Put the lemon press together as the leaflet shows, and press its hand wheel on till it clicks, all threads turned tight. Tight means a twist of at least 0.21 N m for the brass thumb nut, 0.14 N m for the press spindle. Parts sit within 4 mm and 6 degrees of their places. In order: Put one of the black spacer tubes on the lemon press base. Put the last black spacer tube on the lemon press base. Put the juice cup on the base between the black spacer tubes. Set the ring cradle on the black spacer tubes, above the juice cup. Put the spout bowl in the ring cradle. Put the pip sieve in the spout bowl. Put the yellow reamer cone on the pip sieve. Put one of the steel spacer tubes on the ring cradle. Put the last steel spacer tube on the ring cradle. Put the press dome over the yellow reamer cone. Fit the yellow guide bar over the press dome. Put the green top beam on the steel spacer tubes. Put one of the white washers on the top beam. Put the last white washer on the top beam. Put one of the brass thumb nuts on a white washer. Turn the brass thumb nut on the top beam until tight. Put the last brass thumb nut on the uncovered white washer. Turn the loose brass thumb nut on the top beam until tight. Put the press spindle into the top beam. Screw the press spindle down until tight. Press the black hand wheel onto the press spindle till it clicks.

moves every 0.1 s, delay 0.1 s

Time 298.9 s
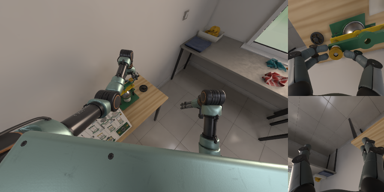C558 R583645320514596526401512513126t500425646i512574647m488574647e572630236 L474653383500600500413500450035t500527629i512475631m488475630e459600305

L499499499500446500500
L499499499500445500500
L499499499500446500500
L499499498501445500500
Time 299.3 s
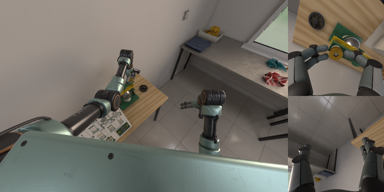C558 R583645320514596526401512513126t500425646i512574647m488574647e572630236 L474653384500600500477500403035t500527629i512475631m488475630e459599305

L500499498501446500500
L500499498500447500500
L500498499500445500500
L499499499500445500500
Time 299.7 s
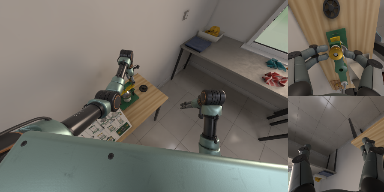C558 R583645320514596526401512513126t500425646i512574647m488574647e572630236 L474653383500600500556500417035t500527629i512475631m488475630e459600305

L499499499500447500500
L499499499500446500500
L500498499500446500500
L500499498500446500500
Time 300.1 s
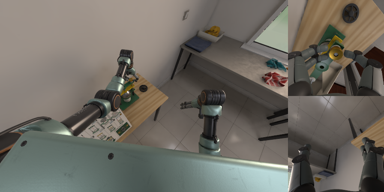C558 R583645320514596526401512513126t500425646i512574647m488574647e572630236 L474653384500600500599500485035t500527629i512475631m488475630e459599305

L500499498500446500500
L499499498500446500500
L499498499501447500500
L499499499500450500500
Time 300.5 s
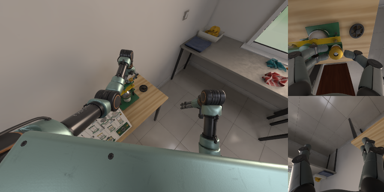C558 R583645320514596526401512513126t500425646i512574647m488574647e572630236 L474653383500600500578500562035t500527629i512475631m488475630e459599305

L500499499500469500500
L500499499500488500500
hold
hold
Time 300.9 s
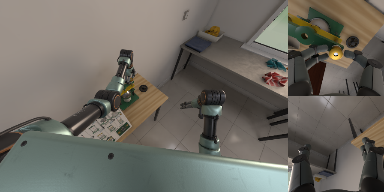C558 R583645320515596526401512513126t500425646i512574647m488574647e572630236 L474653384500600500540500592035t500527629i512475631m488475630e459600305

L499499498500501500500t500496500i500505499m500504500
Lt500495500m500505500
L499499499500502500500i500505499
L499499499500503500500t500502500i500505500m500505500
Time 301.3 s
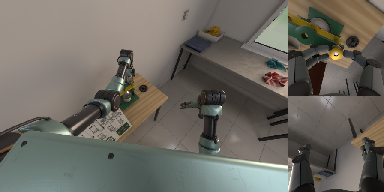C558 R583645320514596526401512513126t500425646i512574647m488574647e572630236 L474653383500600500541500591029t500524629i512477631m488477630e459600305

L499499498500505500500i500505500m500505500
L499499498500508500500i500505500m500500501
L500499499501517500500i500505500m500499500
L500499500501527500500t500496499i500501499m500502499
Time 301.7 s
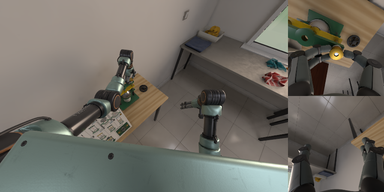C558 R583645320514596526401512513126t500425646i512574647m488574647e572630236 L474653383500600500548500588027t500526629i512482631m488481631e459600305

L500499499500538500500t500493498i500503498m500504498
L500499499500547500500t500492497i500504497m500506497
L500499499500550500500t500497499i500504498m500502499
L500499499500552500500t500497499m500502499
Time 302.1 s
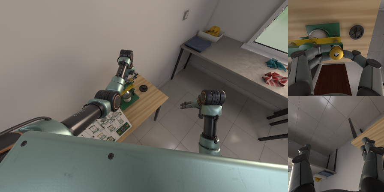C558 R583645320515596526401512513126t500425646i512574647m488574647e572630236 L474653383500600500587500550023t500523629i512482631m488483630e459600305

L500498499500551500500t500497499i500505498m500503499
L500498499500552500500t500496499
L500499499500553500500t500495498i500506497m500504499
L500499498500551500500t500494497i500507497m500504498
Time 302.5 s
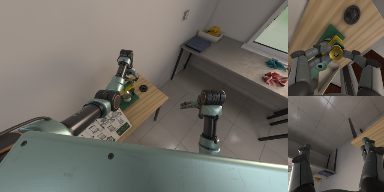C558 R583645320515596526401512513126t500425646i512574647m488574647e572629236 L474653384500600500596500474023t500522629i512482631m488483630e459599305

L500499498500552500500t500495498i500506498
L500499498500553500500i500506497
L500498498500552500500t500495497m500505498
L500498498500551500500
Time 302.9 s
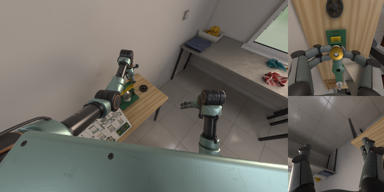C558 R583645320514596526401512513126t500425646i512574647m488574647e572629236 L474653383500600500549500413022t500522629i512482630m488483630e459600305

L500499498500551500500
L500499498500552500500
L500498498500553500500
L500498498500553500500
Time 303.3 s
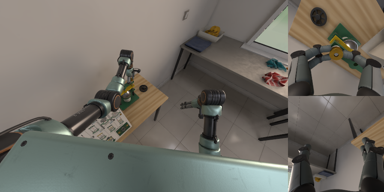C558 R583645320514596526401512513126t500425646i512574647m488574647e572629235 L474653383500600500475500403022t500522628i512482630m488483630e459600305

L499498498500553500500
L499498498500551500500
L499498498500551500500
L499498498500551500500
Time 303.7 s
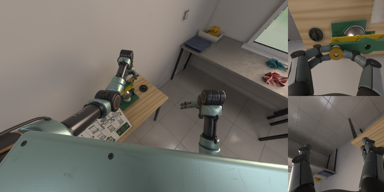C558 R583645320514596526401512513126t500425646i512574647m488574647e572629235 L474653383500600500413500451022t500522628i512482630m488483630e459600305

L499498498500552500500t500495498i500505498m500504498
L499499499500552500500i500506498
L499499499500552500500
L499498499500551500500
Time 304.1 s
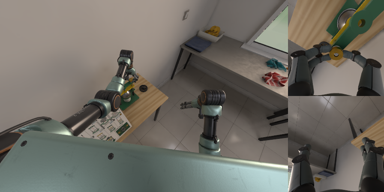C558 R583645320514596526401512513126t500425646i512574647m488574647e572629235 L474653383500600500404500527022t500522628i512482630m488483629e459600305

L499498499500553500500
L499499499500551500500t500494498
L499499499501551500500i500506497
L500498499501548500500
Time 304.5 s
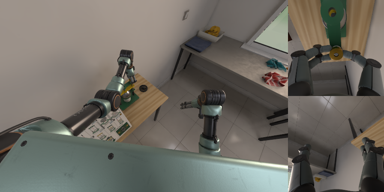C558 R583645320514596526401512513126t500425646i512574647m488574647e572630236 L474654383500600500450500587022t500522629i512482630m488483629e459599305

L500498499500530500500t500495498
L500499499500511500500t500496498i500505498m500503499
Lt500497498i500504498
hold
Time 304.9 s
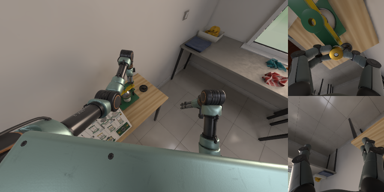C558 R583645320515596526401512513126t500425646i512574647m488574647e572630236 L474654383500600500495500600022t500522629i512482630m488483630e459600305

Lt500497499
L500499499500504500500t500499500i500501500m500501500
L500498499500506500500t500501500i500499500m500499500
L500498499500498499500t500502500i500498500m500498500
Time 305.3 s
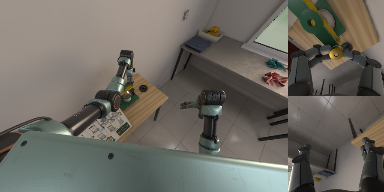C558 R583645320515596526401512513126t500425646i512574647m488574647e572630236 L474653384500600500498500600023t500523629i512482631m488483630e459600305

L499499499499486499500t500503500i500497500m500496500
L499499499499469500500t500504500i500496500m500496500
L499499499500453500500t500503500i500494500m500494500
L500499499500446500500t500501500i500496499
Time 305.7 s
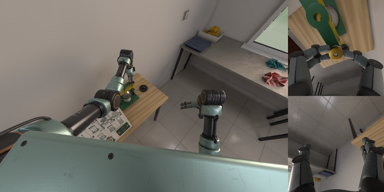C558 R583645320514596526401512513126t500425646i512574647m488574647e572630236 L474653384500600500466500594031t500526629i512478631m488479630e459599305

L499499498500446500500
L499498498500446501500i500499500
L500499498500447500500
L500499499500447500500
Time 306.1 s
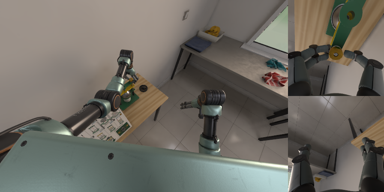C558 R583645320514596526401512513126t500425646i512574647m488574647e572630236 L474653384500600500408500539035t500527629i512475630m488475630e459600305

L499499499500445500500
L499499499500445500500
L499499499500446500500
L499499499500447500500
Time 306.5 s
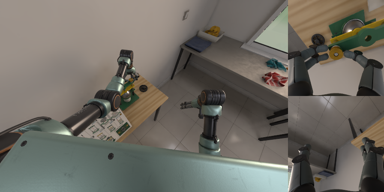C558 R583645320514596526401512513126t500425646i512574647m488574647e572630236 L474653384500600500409500459035t500527629i512475631m488475630e459599305

L500499499500446500500
L500499498500445500500
L500499498500446500500
L499499498500447500500
